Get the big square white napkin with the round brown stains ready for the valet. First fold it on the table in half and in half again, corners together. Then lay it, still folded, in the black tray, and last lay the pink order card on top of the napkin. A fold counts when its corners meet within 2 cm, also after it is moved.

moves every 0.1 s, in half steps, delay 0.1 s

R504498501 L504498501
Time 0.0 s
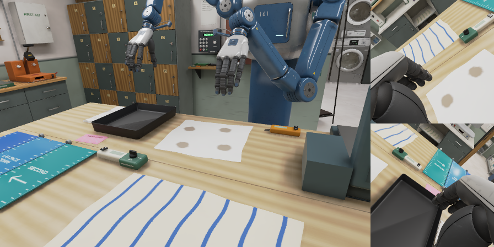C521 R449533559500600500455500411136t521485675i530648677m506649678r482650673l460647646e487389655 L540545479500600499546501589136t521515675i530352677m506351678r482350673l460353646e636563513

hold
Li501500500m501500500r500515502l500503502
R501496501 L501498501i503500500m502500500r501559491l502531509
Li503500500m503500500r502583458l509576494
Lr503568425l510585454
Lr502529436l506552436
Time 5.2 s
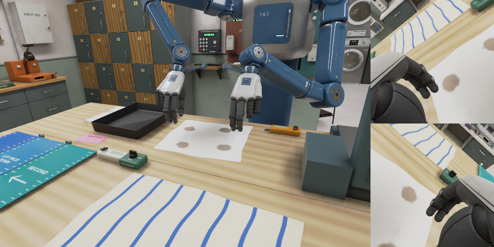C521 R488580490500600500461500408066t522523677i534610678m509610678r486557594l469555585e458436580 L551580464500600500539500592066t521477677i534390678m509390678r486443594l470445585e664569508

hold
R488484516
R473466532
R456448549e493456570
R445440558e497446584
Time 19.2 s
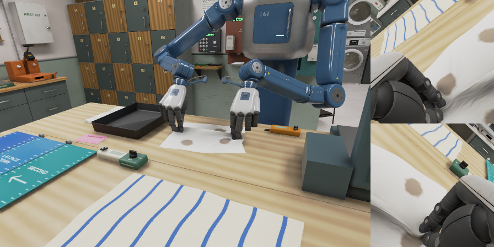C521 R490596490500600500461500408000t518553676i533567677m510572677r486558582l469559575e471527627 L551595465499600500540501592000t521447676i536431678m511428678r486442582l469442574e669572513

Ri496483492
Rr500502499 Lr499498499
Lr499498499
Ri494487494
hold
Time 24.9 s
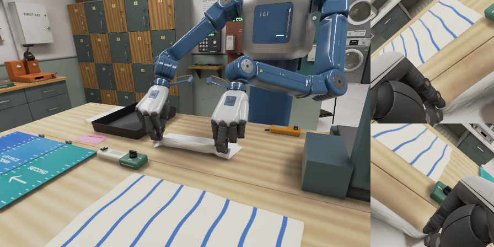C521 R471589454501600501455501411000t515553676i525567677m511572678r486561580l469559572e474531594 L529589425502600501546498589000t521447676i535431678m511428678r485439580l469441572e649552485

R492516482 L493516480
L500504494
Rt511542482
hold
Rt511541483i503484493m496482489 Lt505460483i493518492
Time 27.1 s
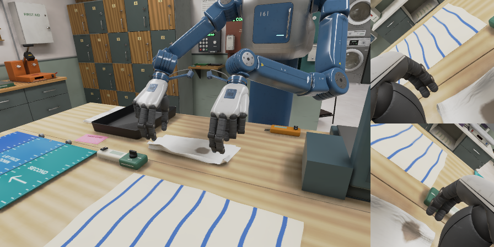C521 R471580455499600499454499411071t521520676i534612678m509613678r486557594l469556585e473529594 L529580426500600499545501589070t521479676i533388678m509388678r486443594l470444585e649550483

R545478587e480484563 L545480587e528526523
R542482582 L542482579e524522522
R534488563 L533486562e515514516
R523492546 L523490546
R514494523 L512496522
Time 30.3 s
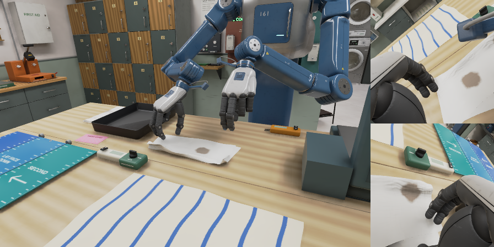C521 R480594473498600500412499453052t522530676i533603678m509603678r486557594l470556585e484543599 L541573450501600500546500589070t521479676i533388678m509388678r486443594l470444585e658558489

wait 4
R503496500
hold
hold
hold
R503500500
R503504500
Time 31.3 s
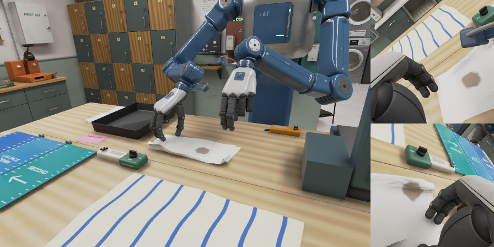C521 R481595473498600500412498453052t522530676i533603678m509603678r486557594l470556585e484544599 L541573450501600500546500589070t521479676i533388678m509388678r486443594l470444585e658558489

R501506501
R501506501
R501508501
Ri501500500 L501498501
R501506501499500501500t500500501
hold
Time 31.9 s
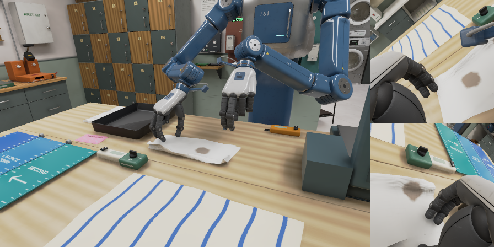C521 R480596473499600500412499453052t521530676i534603678m509603677r486557594l470556585e484544599 L541573450501600500546500589070t521479676i533388678m509388678r486443594l470444585e658558489

Rm501501501
hold
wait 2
Rm499500500
R503508503501500499500
hold
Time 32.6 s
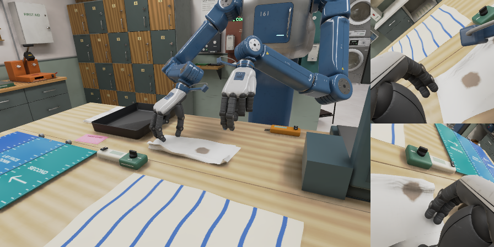C521 R480595473499600499412499453052t521530677i534603678m509603678r486557594l470556585e484544599 L541573450501600500546500589070t521479676i533388678m509388678r486443594l470444585e658558489

Rt501500500i499500500
Rm500501500
R503506503
Ri500501501
hold
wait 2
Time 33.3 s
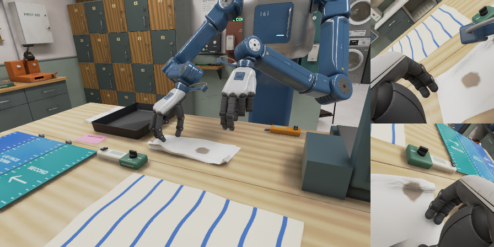C521 R480595473500600500412499453052t521529677i533602678m509603677r486557594l470556585e484544599 L541573450501600500546500589070t521479676i533388678m509388678r486443594l470444585e658558489

Rt502501499
Ri500502500
R503508503501500501500
Rt499500500
R503506506500500500500
Rt499499500i500501500
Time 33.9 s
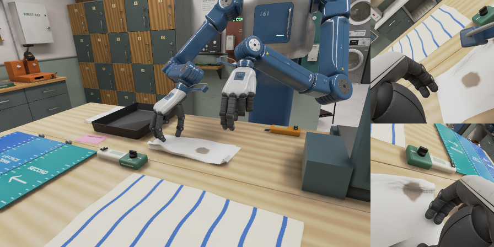C521 R480596473498600499412498453051t522531676i533603678m509603677r486557594l470556585e484544599 L541573450501600500546500589070t521479676i533388678m509388678r486443594l470444585e658558489

Rt499503500i500498500m500498500r500500498l500500499
Rt499506499i500496499m500496499r500500496l501500496
Rt500509499i500495499m500495499r500500496
R503506503t500506500r500500496l501501496
Rt500501500i500498500m500499500r500500496l501501496
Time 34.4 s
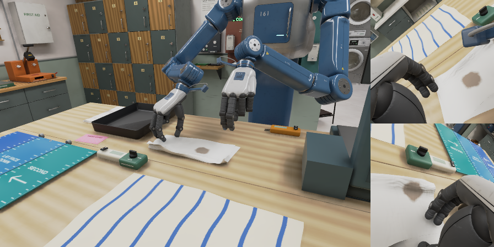C521 R480596473499600499412498453043t522535675i533600677m509600677r486557590l470556581e484544600 L541573450501600500546500589070t521479676i533388678m509388678r486443594l470444585e658558489

Rt500499501m500500501r500500496
Rt500504500i500496500m500498500r500501497l500501497
R504506504501502501500t501517496i499490499m500492498
R506508505501504501500t503531490i498483496m500485495r499502498l500501498
R507506507500506500500t503530490i498483496m500484495r499501497l500501498
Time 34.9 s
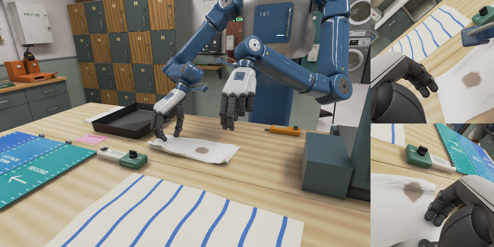C521 R480596473499600499411499454031t522542675i533595677m509596676r486558585l470557577e484544599 L541573450501600500546500589070t521479676i533388678m509388678r486443594l470444585e658558489

R510506507500506500500t498483505i501507502m500506503r499500500l501500500
R509502505500506500500i502516505r500499508l500499506
R501498501500498500500i503518505l500499506
Rt499486503i502515503m500505502l500499505
Rt499488503i502511503m501503502r500500503
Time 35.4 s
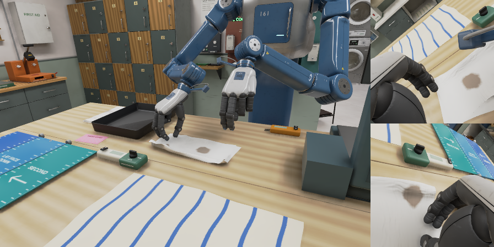C521 R481596474499600498410498457027t522545675i533592677m509594677r486557590l469557580e485545600 L541573450501600500546500589070t521479676i533388678m509388678r486443594l470444585e658558489

R501504501t499490502i501506501m500501500r500500503l500500502
Rt499490502m500499500l501500502
Ri500503500r500500501
Ri500501500l501499501
Rt499492501i500499500
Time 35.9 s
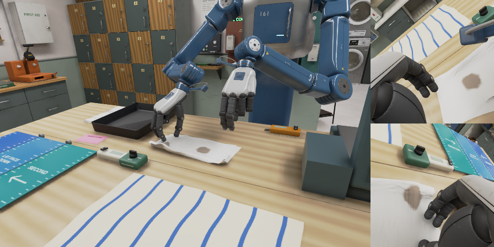C521 R481595473499600499410499456039t521538677i534600679m509596678r486557594l470556584e485545600 L541573450501600500546500589070t521479676i533388678m509388678r486443594l470444585e658558489

Ri500498500
R506504503t499492501i500498500
R506488503i499498500
R506470503
R506460508499498501500t501500500i500498499
R512460516501494501500t501505499i500498499
R523470534503482500500t501506500
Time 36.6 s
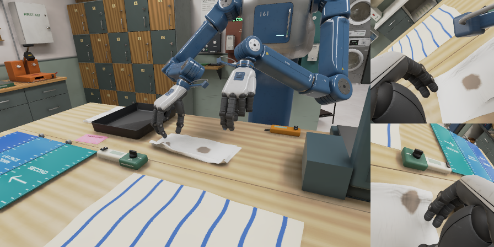C521 R481591474499600498411498455044t521531677i534597679m509596678r486557594l470556584e484544600 L541573450501600500546500589070t521479676i533388678m509388678r486443594l470444585e658558489

R534478549501472499500t500505500
R541486565501466499500e467468572
R544488570501464499500e464462575
R546490569501464499500e468458574
R546492566503466497500
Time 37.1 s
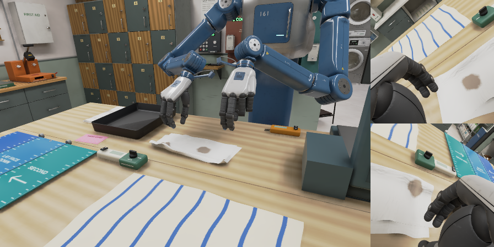C521 R490585487498600499424498435037t521537677i534596678m509595678r486557594l470556584e477537615 L541573450501600500546500589070t521479676i533388678m509388678r486443594l470444585e658558489

R536492552503472497500
R526494537503480497500
R514496518
hold
hold
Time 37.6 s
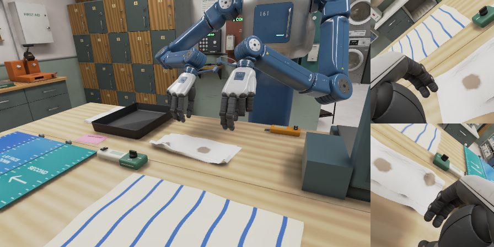C521 R497584499499600500440500420037t521537677i534596678m509595678r486557594l470556584e473529628 L541573450501600500546500589070t521479676i533388678m509388678r486443594l470444585e658558489

hold
R503498503t501500500i500501500
Rt521510499i501515502m500508502r500499501
Rt556534488i504551497m501540506r500497520l501497507
Rt569561466i504579480m499584494r495533566l495509540
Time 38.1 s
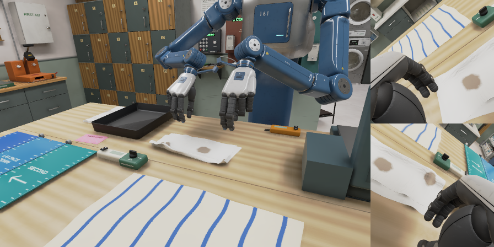C521 R497584499500600501439500420038t527539677i534600679m509597679r486557594l470556584e473529628 L541573450501600500546500589070t521479676i533388678m509388678r486443594l470444585e658558489

Rt547578446i502583461m498600471r489606567l482559562
R503496500500498500500t500577441i500547472m497567470r490647514l468606533
Rt483548462i499519485m498528480l478601495
Rt485521483i500509491m499511489l492554477
R503498503t492506496m500509490r500509490l501518485
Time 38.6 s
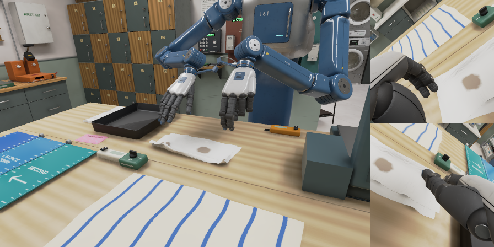C521 R497584499500600501440500420040t586642609i537697645m507709655r475696648l442655638e472529628 L541573450501600500546500589070t521479676i533388678m509388678r486443594l470444585e658558489

R503502506t496502500l503508492
R504516514t497500502
R507532525t499500500i500500499m500501499
R507544534497502500500
R506548535
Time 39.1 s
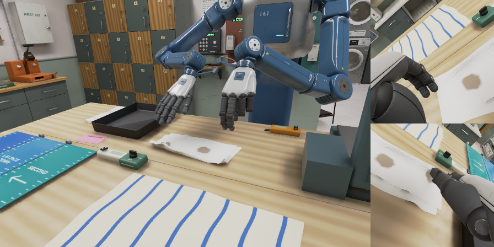C521 R498588501500600501440501420042t578647607i538704638m507718645r475705638l444674621e473529631 L541573450501600500546500589070t521479676i533388678m509388678r486443594l470444585e658558489

R506542529
R505534521
R505528510
R503524503
R503512503
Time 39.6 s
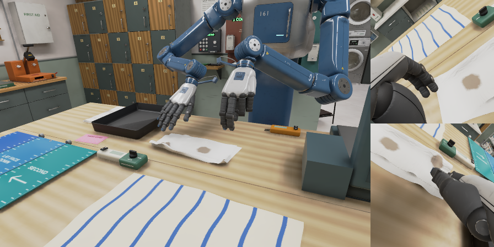C521 R499599508500600500440499420042t578647606i538704637m507718644r475705638l444674621e475529637 L541573450501600500546500589070t521479676i533388678m509388678r486443594l470444585e658558489

R503502503500500500500
hold
hold
R504500501
R506506503
R507508507
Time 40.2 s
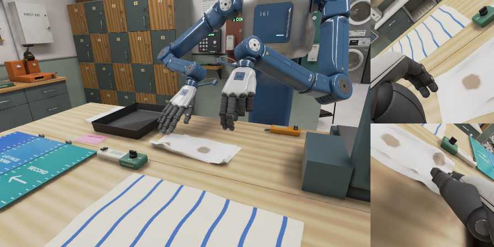C521 R499601508500600500439500420042t578647606i538704637m507718644r475705638l444674621e476530638 L541573450501600500546500589070t521479676i533388678m509388678r486443594l470444585e658558489

R507508507e499500499
hold
hold
hold
hold
hold
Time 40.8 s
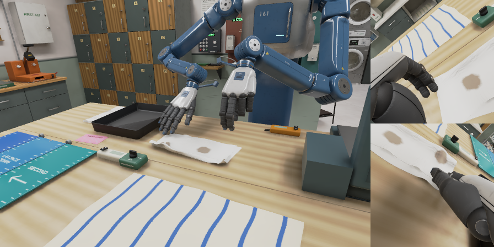C521 R500603509500600500439500420042t578647606i538704637m507718644r475705638l444674621e476530638 L541573450501600500546500589070t521479676i533388678m509388678r486443594l470444585e658558489

hold
R503500500
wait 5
R503498503
R503500503
hold
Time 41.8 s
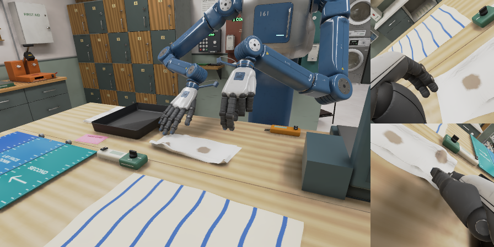C521 R500603509500600500440500420042t578647606i538704637m507718644r475705638l444674621e476530638 L541573450501600500546500589070t521479676i533388678m509388678r486443594l470444585e658558489

hold
hold
hold
hold
hold
R503500500
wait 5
R501498501
hold
hold
hold
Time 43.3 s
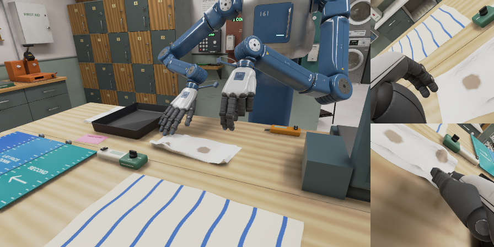C521 R500604509500600500439500420042t578647606i538704637m507718644r475705638l444674621e476531638 L541573450501600500546500589070t521479676i533388678m509388678r486443594l470444585e658558489

hold
hold
hold
R503500503
hold
R503500500
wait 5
R503498503m499499501
R505498507
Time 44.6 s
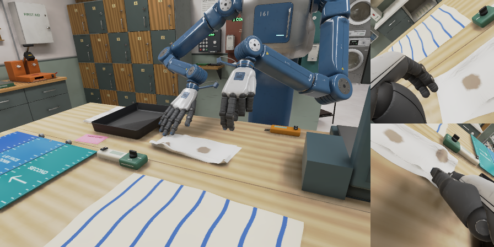C521 R500604509500600500439500420042t578647606i538704637m506718644r475705638l444674621e476531638 L541573450501600500546500589070t521479676i533388678m509388678r486443594l470444585e658558489

R508498510
R509498511
R508498512
R506498511
R506498511
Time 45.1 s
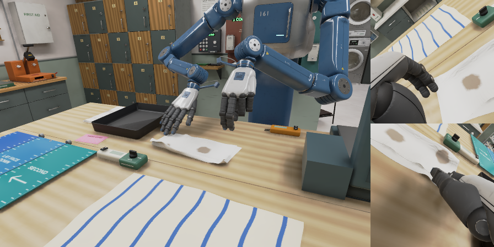C521 R501604511500600499440499420042t578647606i538704637m506718645r475705638l444674621e476530640 L541573450501600500546500589070t521479676i533388678m509388678r486443594l470444585e658558489

R506498511m501499501
R508498512
R509498511
R509500511
hold
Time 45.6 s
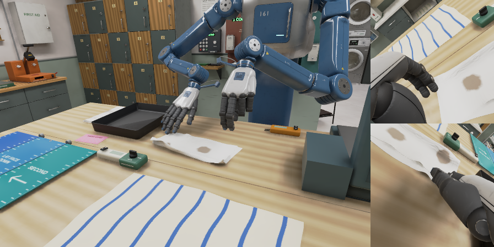C521 R503604513500600499439499420042t578647606i538704637m506717645r475705638l444674621e476530642 L541573450501600500546500589070t521479676i533388678m509388678r486443594l470444585e658558489

R504498504m500500501
hold
hold
hold
hold
R495498506500494500500m499499500
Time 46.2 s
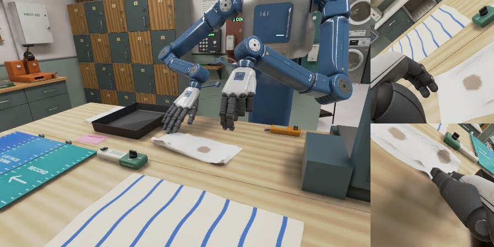C521 R503604514500600499439499420042t578647606i538704637m507718645r475705638l444674621e476529642 L541573450501600500546500589070t521479676i533388678m509388678r486443594l470444585e658558489

R488498510501486499500
R484498515501482499500m500499500
R485498513500484500500
R493498510
R499498504m500499501
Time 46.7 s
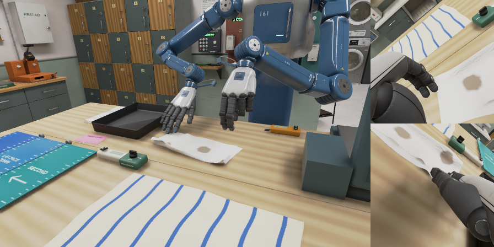C521 R500605517499600500449499414042t578647606i538704637m506718644r475705638l444674621e473522646 L541573450501600500546500589070t521479676i533388678m509388678r486443594l470444585e658558489

hold
hold
Rm500499501
hold
hold
Ri500499501
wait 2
Ri499499501
hold
Ri500499501
Ri500499501
Ri500499501
Ri500499501
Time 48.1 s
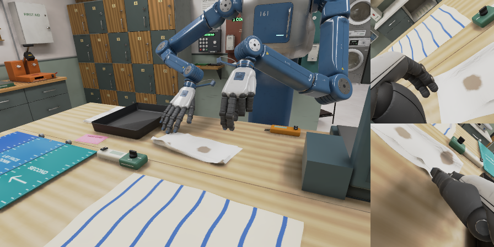C521 R499605517500600499449499414041t578647606i537701640m506717644r475705638l444674621e472521646 L541573450501600500546500589070t521479676i533388678m509388678r486443594l470444585e658558489

Ri500499501
Ri500499501
Ri500499501
Ri501501500
hold
Ri501502498
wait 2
Ri500501498
Ri500501499
hold
Ri500499501
Ri499500500
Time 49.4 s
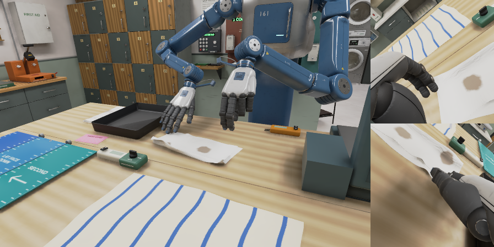C521 R499605517500600499449499414042t578647606i538703638m506717644r475705638l444674621e472521646 L541573450501600500546500589070t521479676i533388678m509388678r486443594l470444585e658558489

Ri500501499
Ri500501500
Ri501500500
Ri500500499 Li500499500
Ri500501499 Lt522489501i501484500m500494501r500501501
Ri499500500 Lt558461491i503454493m500472503r500503520l500501509
Ri500499501 Lt573430469i504430476m499439496r495467566l495489542
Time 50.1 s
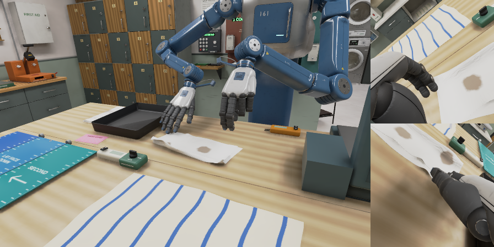C521 R499605517500600499449499414043t578647606i538705636m506717644r475705638l444674621e472521646 L541573450501600500546500589071t527477677i534383678m509386678r486443594l470444585e658558489

Ri500501499 Lt550410445i503436466m498415474r490393567l482441561
Ri501500500 Lt498411437i501464475m497437472r490353514l471392529
Ri500500499 Lt478443458i500485488m498469480l476403494
Ri500501499 Lt481476483i500491491m499487488l493450479
Ri499500500 Lt492493495i500494493m500491491r500491490l502486489
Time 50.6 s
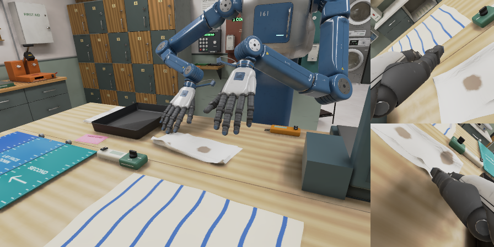C521 R499605517500600499449499414042t578647606i538704637m506717644r475705638l444674621e472521646 L541573450501600500546500589040t588358608i538303644m506292654r475304648l442344637e658558489

Ri500499501 Lt496498500i500496495m500493493l503491492
Ri500501499 L501500501500506500500t497499501l501493493
Ri501500500 L501502501500512500500
Ri500500499 L500506500500520500500t501501501
Ri500501499 L499508501500528503500t502501500
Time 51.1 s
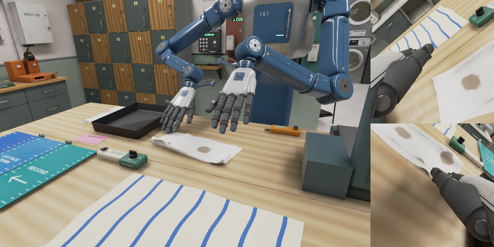C521 R499605517500600499449499414043t578647606i538706636m506717644r475705638l444674621e472521646 L541573450501600500549500587042t579352606i538296637m506282645r475295638l443326621e659557489

Ri500499500 L499512501500534503500
Ri500499501 L497512503500536503500t499499500
Ri500500499 L497512500501538501500
Ri500500501 L496512502501538501500
L497512500500536503500
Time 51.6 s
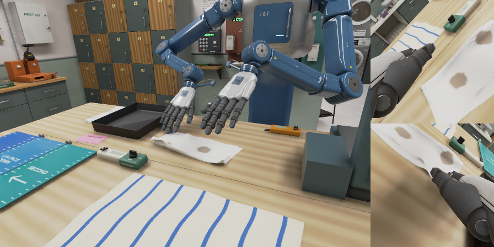C521 R499605517500600499449499414042t578647606i538705636m506717644r475705638l444674621e472521646 L539577450501600500574499567043t581353606i538296637m506282645r475295638l443326621e666556484

L496512502502536504500t499499500
Ri500501499 L497510500502538504500
Ri500501499 L497512500500538503500t498499500
Ri500501499 L497512500500538503500t502501500
Ri500501499 L497512503501536501500t502501500
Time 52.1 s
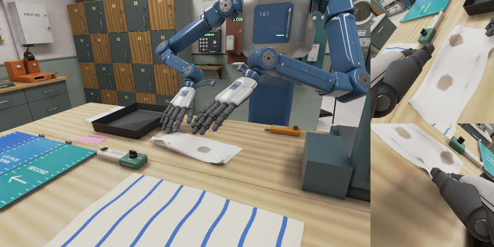C521 R499605517500600499449499414043t578647606i538705636m506717644r475705638l444674621e472521646 L538581451501600499593499537042t580352606i538296637m506282645r475295638l443326621e671552478

L497512503503536503500t501500500
L496512502502538504500t498499500
Ri500501499 L497512500500538503500
L496512502501536501500t497499500
L496512502501536501500
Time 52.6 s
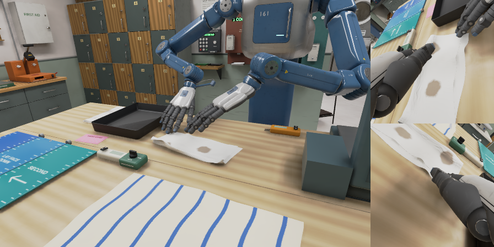C521 R499605517500600499449499414043t578647606i538706636m506717644r475705638l444674621e472521646 L536585451501600499600499502042t580353605i538296637m506282645r475295638l443326621e671547473

Ri500501499 L496512502501538501500t501501500
L497512500501538501500t501500500
Ri500501499 L496512502501536501500
L497512503501536501500
L496512504501538501500
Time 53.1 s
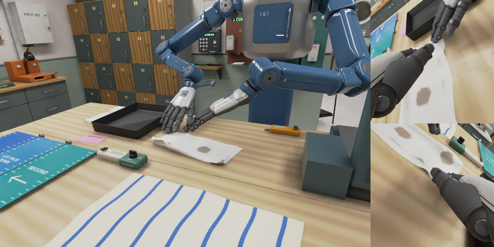C521 R499605517499600499449499414044t578647606i538707634m506717644r475705638l444674621e472521646 L535589451500600499594499467042t580353605i538296637m506282645r475295638l443326621e666542469

Ri500501499 L494512503501538501500
L494510503500536500500
Ri500501499 L495510506500530500500
L495512509500524500500
L491514516
